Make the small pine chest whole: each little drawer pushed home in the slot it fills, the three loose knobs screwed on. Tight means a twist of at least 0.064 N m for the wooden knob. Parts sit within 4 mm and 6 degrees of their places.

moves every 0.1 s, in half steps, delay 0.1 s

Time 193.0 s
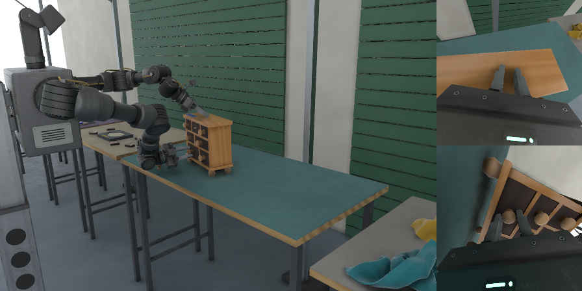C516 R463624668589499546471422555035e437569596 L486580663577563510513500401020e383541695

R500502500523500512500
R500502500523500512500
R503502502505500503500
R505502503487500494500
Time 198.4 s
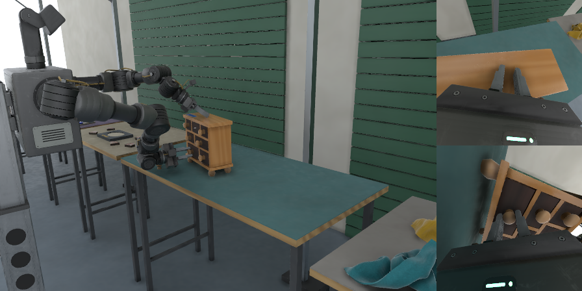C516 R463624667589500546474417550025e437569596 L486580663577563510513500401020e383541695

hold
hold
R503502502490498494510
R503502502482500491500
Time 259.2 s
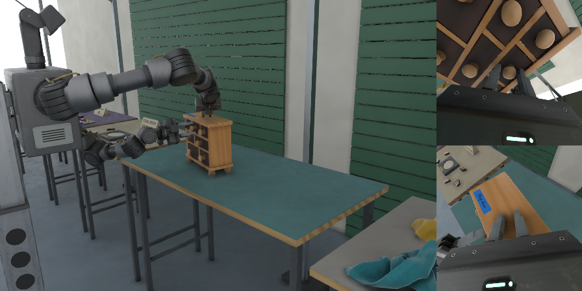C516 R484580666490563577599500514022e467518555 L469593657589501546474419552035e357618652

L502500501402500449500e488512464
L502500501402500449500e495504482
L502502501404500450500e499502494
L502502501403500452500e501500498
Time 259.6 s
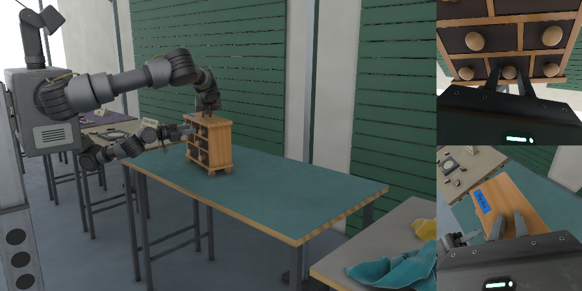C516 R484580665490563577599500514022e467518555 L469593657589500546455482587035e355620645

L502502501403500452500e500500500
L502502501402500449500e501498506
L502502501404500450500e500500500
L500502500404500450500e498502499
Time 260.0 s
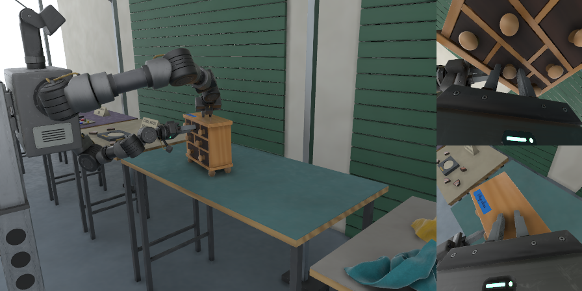C516 R484580666490563577599500514022e467518555 L469593657589500546464562569035e355620645

L500502500402500449500e501500503
L502502501404500450500e502498508
L502502501410500454465e501498503
hold
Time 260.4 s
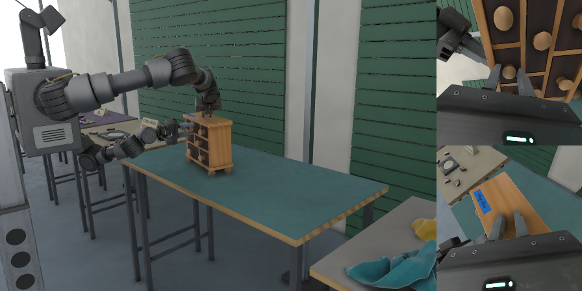C516 R484580666490563577599500514022e467518555 L469593657589500546490597520035e355620645

L502502501497500501500
L503502502548500526500
L503502502580500542500e513488539
L503500502593500548500
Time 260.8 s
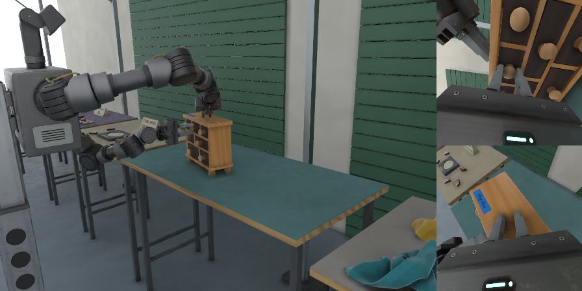C516 R484580665490563577599499514022e467518555 L469593657589501546493599512025e355620647

L502500504596500550500
L503500502598500551500e519480545
L503500502596500550500
L503502502596500550500
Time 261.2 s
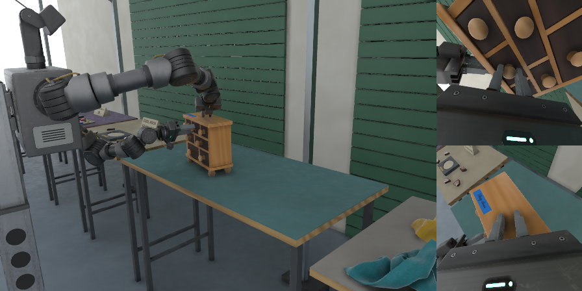C516 R484580666490563577599500514022e467518555 L469593657589500546464563569025e358616655

L503502502596502550500e518476538
L503502502596502550500
L504500500598500551500
L504500500596500550500
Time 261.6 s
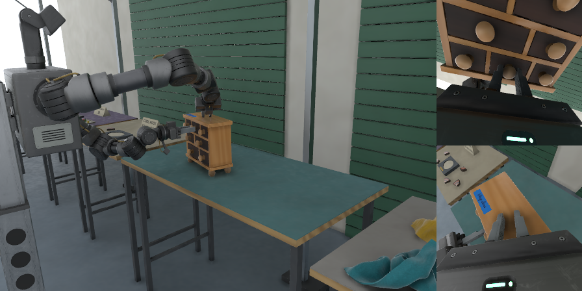C516 R484580666490563577599499514022e467518555 L469593657589500546454492588025e362612663

L504500500598500551500e509486515
L504500500596502550500e501498506
L504502500596500550500e500500500
L504502500596500550500e500500500
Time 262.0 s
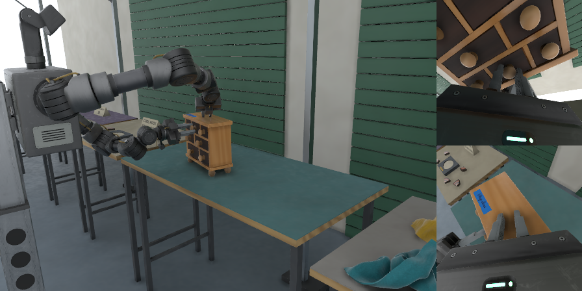C516 R484580666490563577599499514022e467518555 L469593657589500546473419552025e364609666

L504502500598500551500e500500500
L504502500598500551500e502498501
L504502500598500551500e501500498
L504502500596500550500e502498501
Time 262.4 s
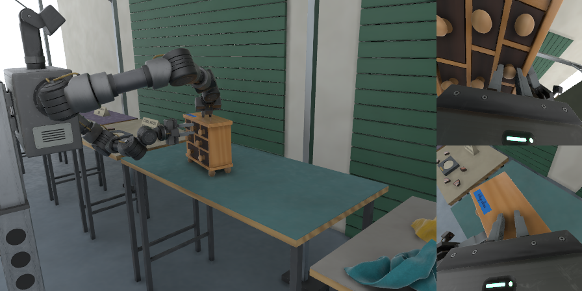C516 R484580666490563577599499514022e467518555 L469593657589500546502400496025e364609666

L504502500596500550500e500500500
L504502500598500551500
L504502500598500551500
L506502502598500551500
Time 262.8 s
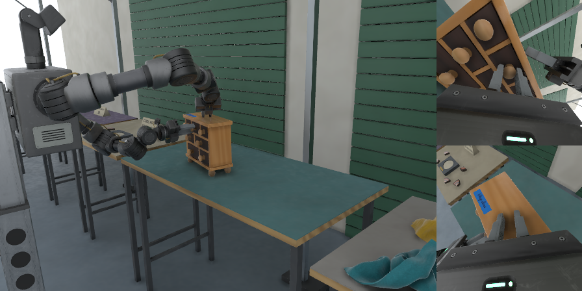C516 R484580666490563577599499514022e467518555 L469593657589500546533430436025e364608667

L506502502590500548500
L506502502560500532500
hold
hold
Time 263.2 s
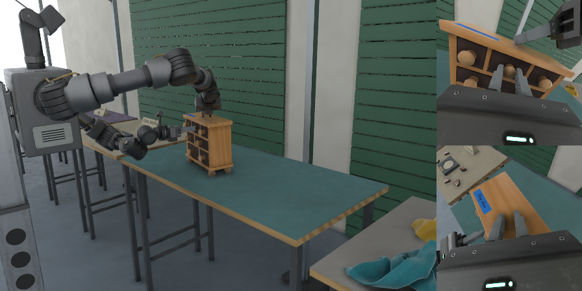C516 R484580665490563577599499514022e467518555 L469593657589500546546490412025e368604670

hold
L505502503489500495510
L505502503473500487500
L503504502445500472500e491512492
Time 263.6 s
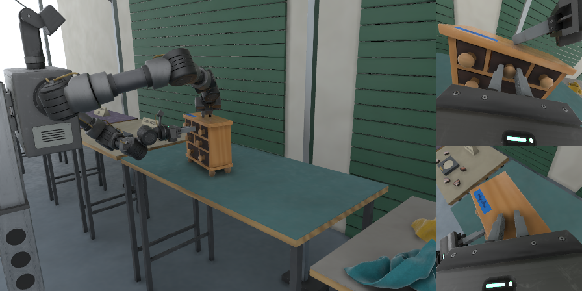C516 R484580665490563577599499514022e467518555 L469593657589500546546490412025e367604670

L503502499420500458500
L500502500407500452500
L502502501404500450500
L502502501402500449500e481526474
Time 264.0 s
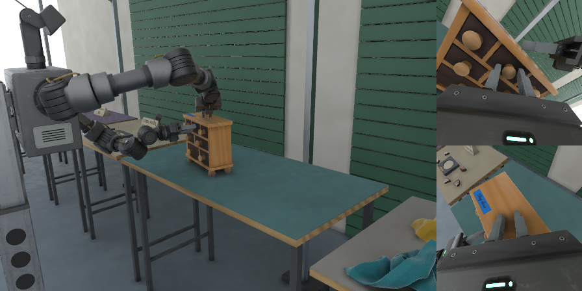C516 R484580666490563577599500514022e467518555 L469593657589500546537439430035e365608667

L502502501404500450500
L502502501402500449500
L502502501402500449500
L500502500404500450500e482520465
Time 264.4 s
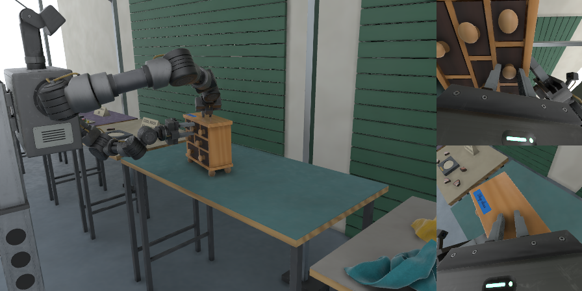C516 R484580666490563577599500514022e467518555 L469593657589500546507401487035e361613661

L500502500401500451500
L501502503404500450500
L502502501404500450500
L502502501404500450500e485516460
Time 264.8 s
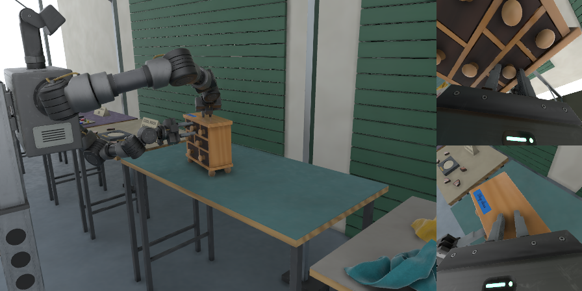C516 R484580666490563577599500514022e467518555 L469593657589500546470424558035e356618651

L502502501402500449500
L502502501404500450500e491508473
L502502501402500449500e496504488
L502502501404500450500e500500500
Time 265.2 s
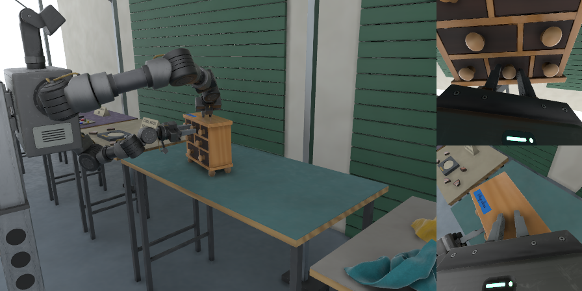C516 R484580666490563577599500514022e467518555 L469593657589500546455482587035e355620645

L502502501404500450500e501500506
L502500501402500449500e500500500
L501502503401500451500e498502499
L502502501401500451500e499500502
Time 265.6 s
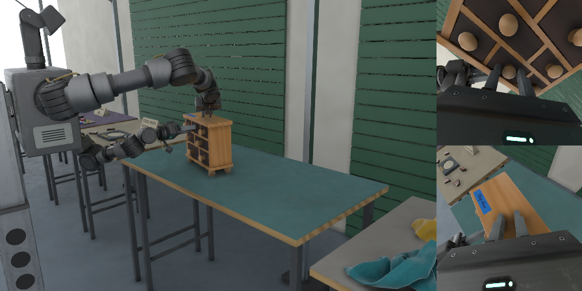C516 R484580666490563577599500514022e467518555 L469593657589500546461554574035e355620645

L502502501404500450500e498500499
L502502501402500449500e498500499
L502502501410500454465e500500507
hold
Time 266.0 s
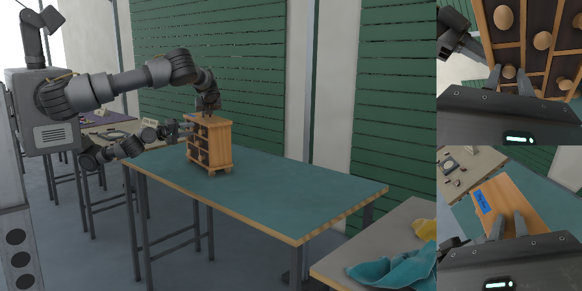C516 R484580666490563577599500514022e467518555 L469593657589500546490598519035e354620644

L503502502500500500500e506494520
L503502502549500524500e508490531
L503502502578500541500
L503502502593500548500e515484543
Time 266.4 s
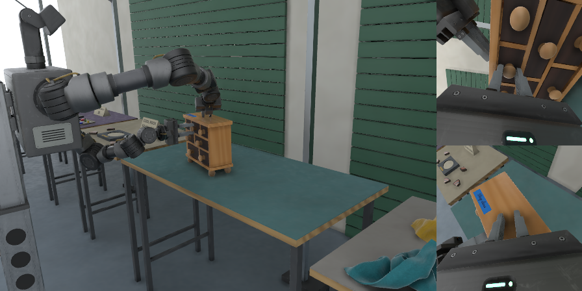C516 R484580665490563577599500514022e467518555 L469593657589500546494599512026e355619648

L503502502598500551500
L503502502598500551500
L503502502596500550500e518478542
L503502502596500550500
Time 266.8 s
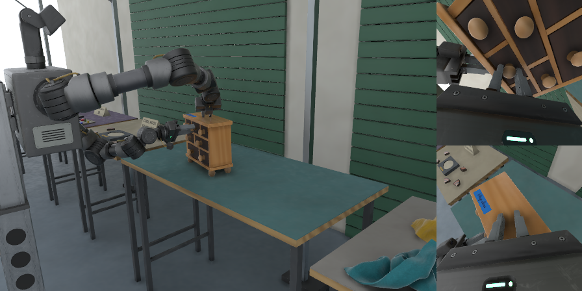C516 R484580666490563577599500514022e467518555 L469593657589500546464563569025e359616656

L503502502596500550500
L503502502596502550500e518474535
L503502502598502551500
L505502503598500551500e511484519
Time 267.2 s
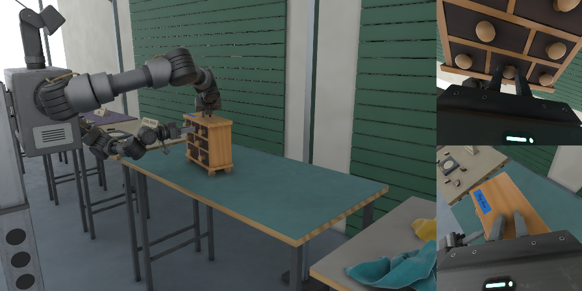C516 R484580666490563577599500514022e467518555 L469593657589500546454493588025e362611663

L505502503596500550500e507494507
L505502503595500552500e503498502
L505502503595500552500e500500500
L505502503598500551500e502498501
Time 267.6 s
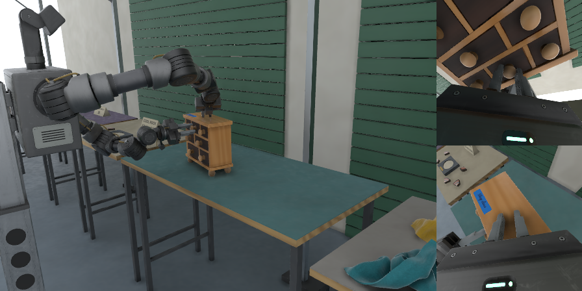C516 R484580665490563577599499514022e467518555 L469593657589500546469425559025e364609666

L505504503598500551500e500500500
L505502503598500551500e501498503
L505502503597500553500e500498500
L505502503597500553500e500500500
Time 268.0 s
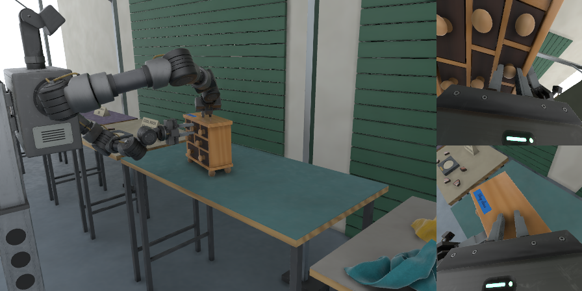C516 R484580665490563577599499514022e467518555 L469593657589500546501400497025e364609666

L505504503596500550500e502498504
L505504503596500550500e500500500
L505502503595500552500
L505502503594500551500
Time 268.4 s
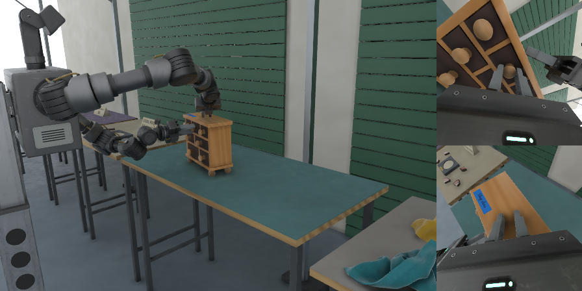C516 R484580665490563577599499514022e467518555 L469593657589500546533431435025e364608667

L505502503590500546500
L505502503559500531500
L505502503525500513500
hold
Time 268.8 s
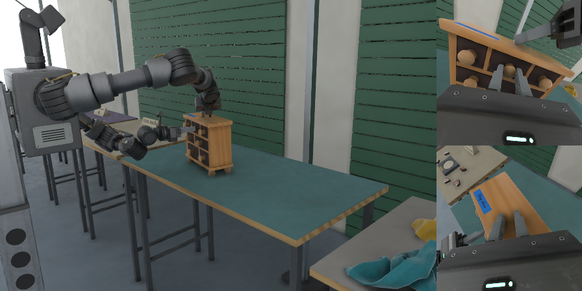C516 R484580665490563577599499514022e467518555 L469593657589500546546489412025e366605670

hold
L505502503489500495510
L505502503473500487500
L505502503445500472500
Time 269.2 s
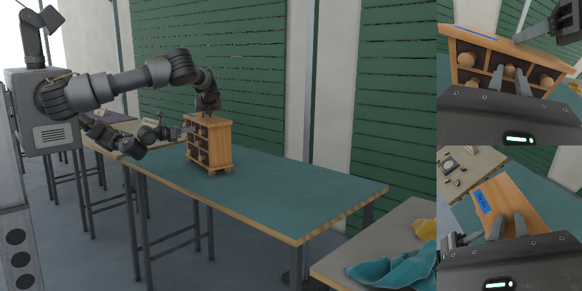C516 R484580665490563577599499514022e467518555 L469593657589500546545490411025e366605670

L503502502419500460500
L502502501405500451500e484526473
L500500500404498450500
L502502501402500449500
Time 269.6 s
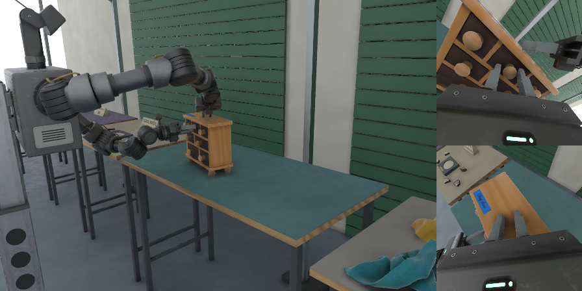C516 R484580666490563577599500514022e467518555 L469593658589500546537439429035e364609666

L502502501402500449500
L502502501404500450500e483522468
L502502501402500449500
L502500501402500449500
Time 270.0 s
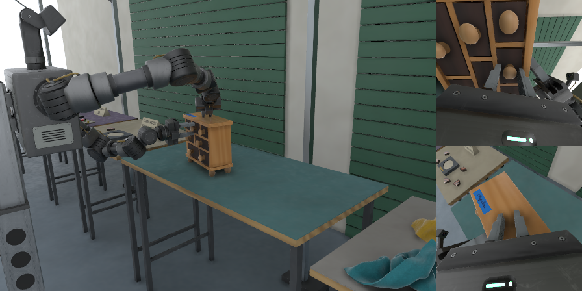C516 R484580666490563577599500514022e467518555 L469593658589500546507401487035e360614659

L502502501403500452500
L502502501403500452500e485516460
L502502501404500450500
L500502500404500450500
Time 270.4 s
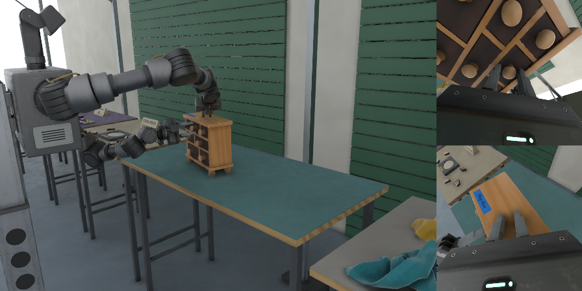C516 R484580666490563577599500514022e467518555 L469593658589501546474419552035e357618651

L500502500402500449500e489510469
L502500501402500449500e496502488
L502502504404500450500e500500500
L501502503403500452500e501498506
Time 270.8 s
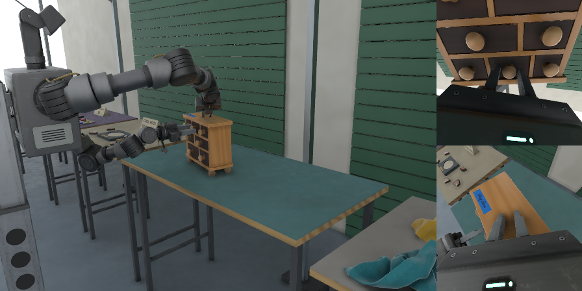C516 R484580665490563577599500514022e467518555 L469593657589500546455482587035e354620645

L501502503401500451500e500500500
L502500501404500450500e501500498
L502502501404500450500e501500503
L502502501404500450500e502498508
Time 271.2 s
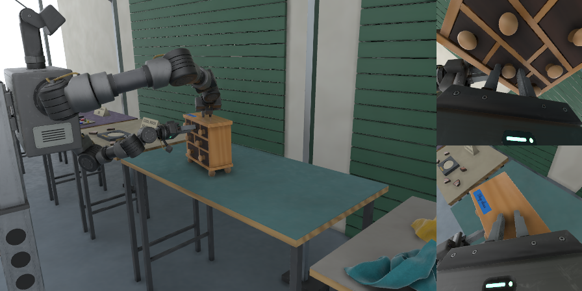C516 R484580666490563577599500514022e467518555 L469593658589500546462555574035e354620644

L502502501402500449500e501500498
L502502501402500449500e501500498
L502502501410500454465e500500500
hold
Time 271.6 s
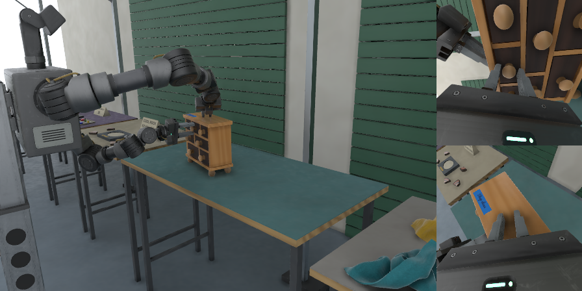C516 R484580666490563577599500514022e467518555 L469593657589500546490598519035e354620645

L502502501500500500500e504496512
L502502501548500526500e509492530
L503502502580500542500
L503502502595500549500
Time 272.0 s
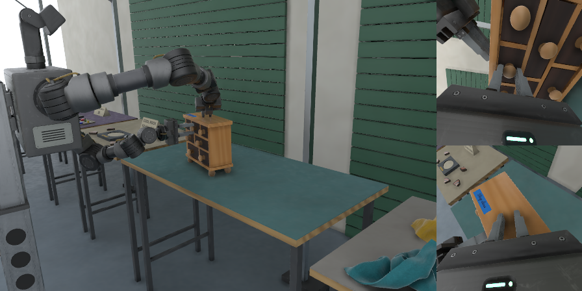C516 R484580666490563577599500514022e467518555 L469593657589500546494599511026e355619648

L503502502596500550500e517482544
L503502502596500550500
L503504502598500551500
L503504502596500550500e518476538
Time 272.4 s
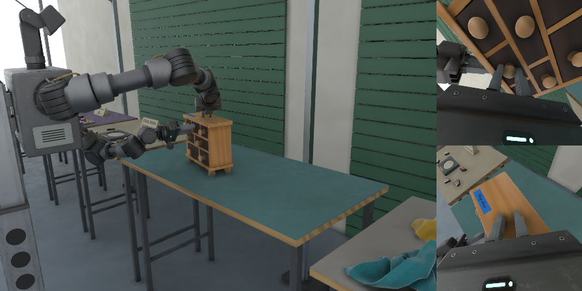C516 R484580666490563577599500514022e467518555 L469593657589500546464563569025e358616656

L503504502595500552500
L503504502595500552500
L503504502597500553500e519474534
L503504502598500551500e514480526
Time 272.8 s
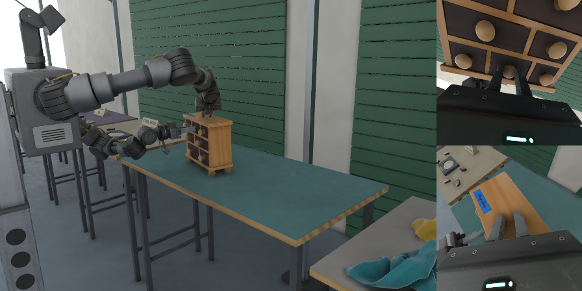C516 R484580665490563577599499514022e467518555 L469593657589500546454492589025e362612663

L504504505597500553500e509488515
L504504505595500552500e501500503
L504504505595500552500e501500503
L505504503596500550500e500500500
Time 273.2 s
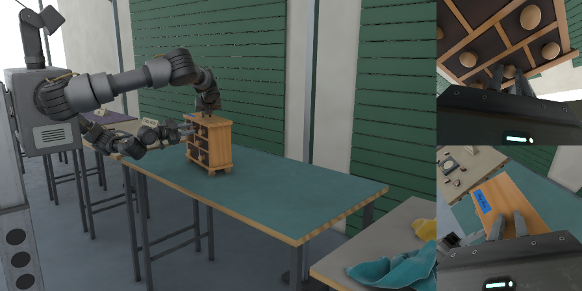C516 R484580665490563577599499514022e467518555 L469593657589500546470425559025e364609666

L505502503598500551500e500500500
L505502503596500550500e501498503
L505502503598500551500e500500500
L505502503598500551500e501498503
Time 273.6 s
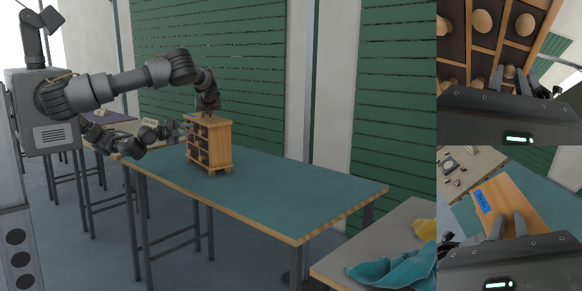C516 R484580665490563577599499514022e467518555 L469593657589500546502400497025e364609666

L505502503596500550500e502498501
L505502503595500552500
L505502503595500552500
L504502505600500552500
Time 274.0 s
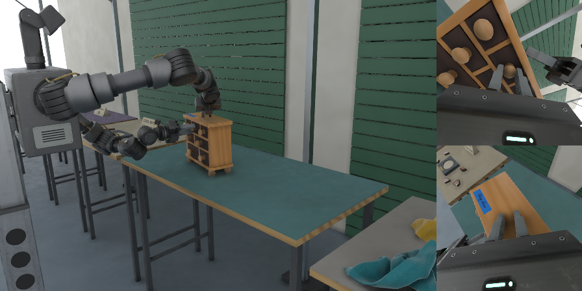C516 R484580665490563577599499514022e467518555 L469593657589500546533430437026e365608667

L505502503596500550500
L505502503564500534500
hold
hold
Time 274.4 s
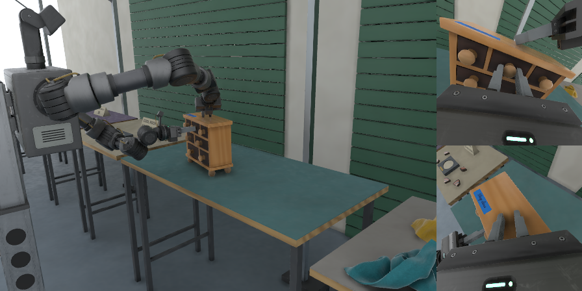C516 R484580666490563577599499514022e467518555 L469593658589501546546488412026e368604671

hold
L505500503503500502517
hold
hold
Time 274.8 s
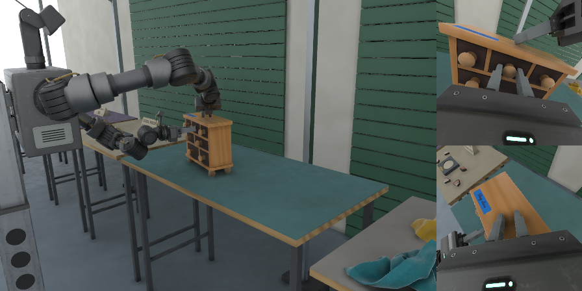C516 R484580666490563577599499514022e467518555 L469593658589501546546491412037e368604671

L503502499
R501514498 L498502496495502497500
R501512498 L488502492487502491500e484520488
R500506500 L474502485474500485500e467542467
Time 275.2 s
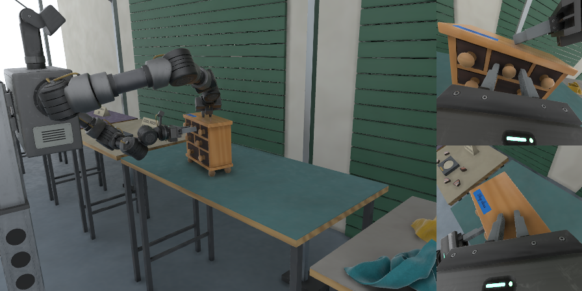C516 R484580665490563577599500514022e467518555 L469593658589500546546489412042e368604671

R500498500 L457500477459500478500e450564441
R498488499 L457496475455504481500e447558449
R498476499 L469494478463512488500
R498466499 L487486472472524496500e479500536
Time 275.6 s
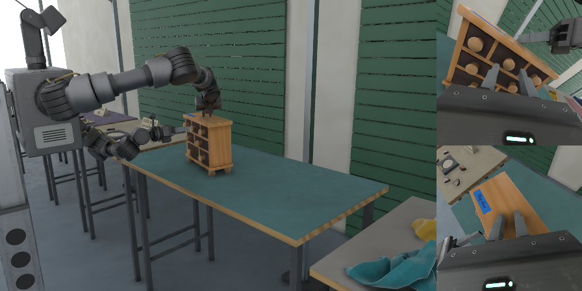C516 R484579665490564576599500514022e467517555 L461593653590502544541461417042e359614663

R500468500 L496486466475536505500e486478574
R503470502 L499486454476542518500e491468584
R504474500 L496488443480540528500e499460580
R508478495500500500503 L492490435486530536505e525452557
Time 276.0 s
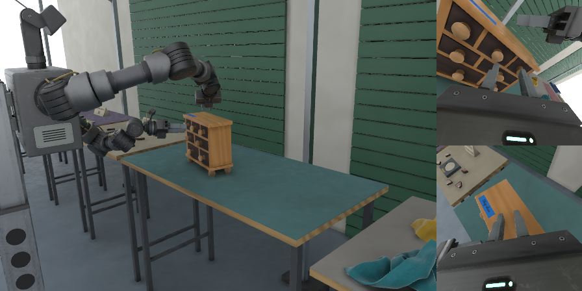C516 R485572666490564576599500513022e466513554 L460590645597514520524448418042e356612673

R514478493 L492490431496512543500e570436517
R519480493500500500520 L495486426503502540508e612394508
R519484493 L500488445509492523500
R516488494 L501492479512486508500
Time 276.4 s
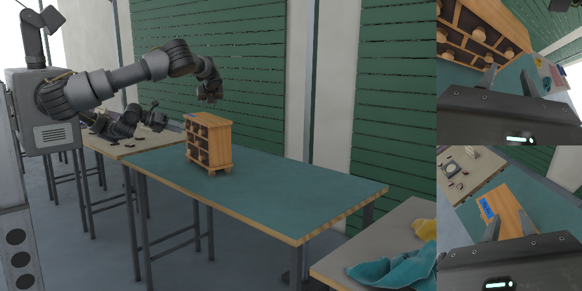C516 R487568664490564576599500513043e466511554 L459588631592538512530453417050e368598680

R511488498 L501494503512484500500
R510488499500500500507 L497494501512484500500e559376490
R512486496 L497490501513480491500e556366472
R517482492 L496486509517476478500e557340451
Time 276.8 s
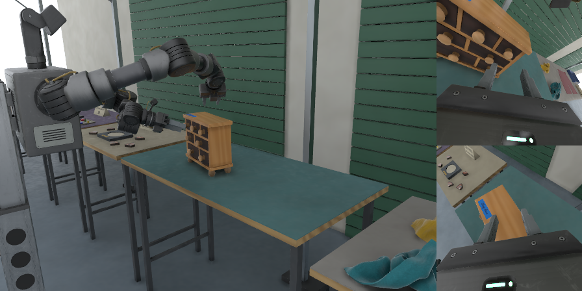C516 R490566664490564576599500514050e465510554 L459586631590536526540460418050e387564684

R520482491 L496484521519474467500e552348426
R516484494 L491488530517478463500e536388418
R511488498 L487492527513484465500e523436434
R507490500 L490494520506492475500e513468458
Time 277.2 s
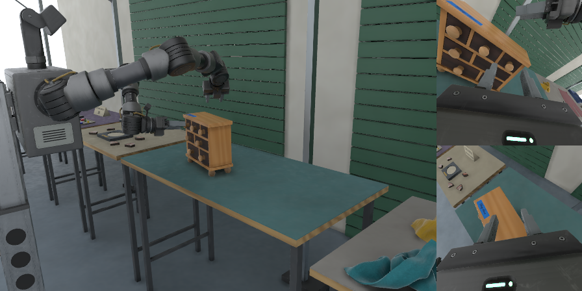C516 R493562662490564576599500513050e465509554 L458584635590511543543461419050e397534670

R504494500 L494498510
L498500503499498497500
hold
hold
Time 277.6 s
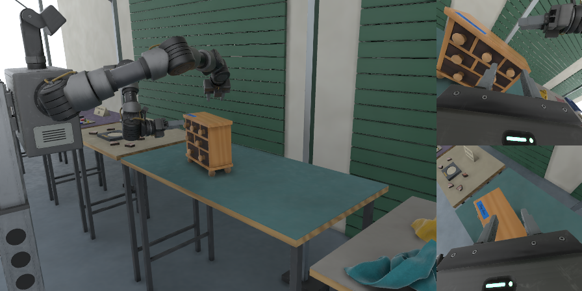C516 R494561662490564576599500513050e465509554 L457583637589502545542458419050e398530665

hold
hold
hold
R497498501
L497498501
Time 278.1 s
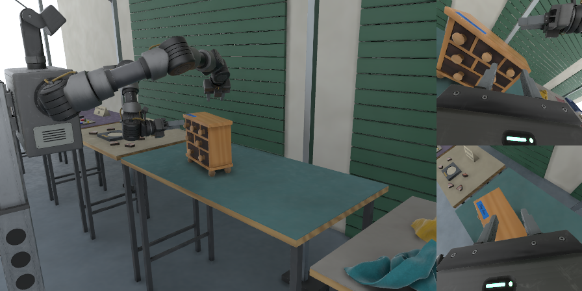C516 R494561662490564576599500513050e465509554 L457583637589503545542458420050e399530665

hold
hold
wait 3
R498500499
hold
